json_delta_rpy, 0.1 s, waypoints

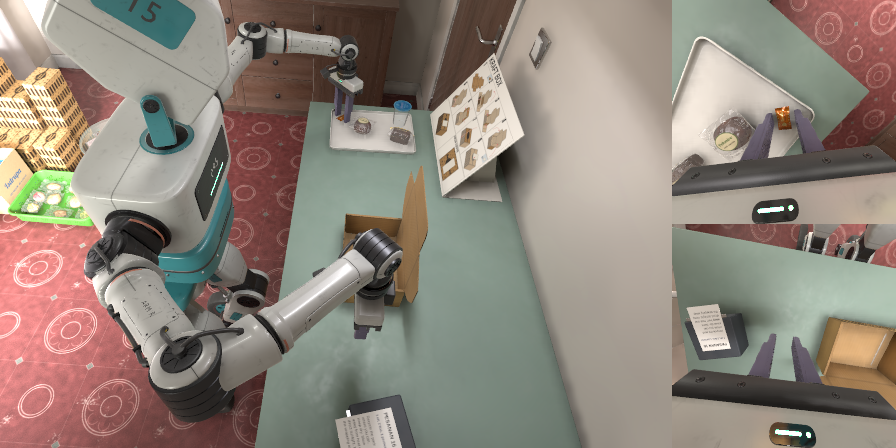R 482 -240 163, 0 0 -100, -3 100 0, 30. L 395 638 18, 0 0 -100, -71 70 0, 39. Base. Camera 418 -590 927, -1 62 -78, 100 8 5

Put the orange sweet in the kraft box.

{"right": {"position": {"x": 0.2, "y": 0.1, "z": -0.1}}, "left": {"position": {"x": -0.4, "y": 0.1, "z": 0.9}, "rotation": {"roll": -0.1, "pitch": 0.0, "yaw": -0.1}, "grip": 0.21}, "base": {"forward": -0.7, "left": 0.0, "turn_left": 0.0}}
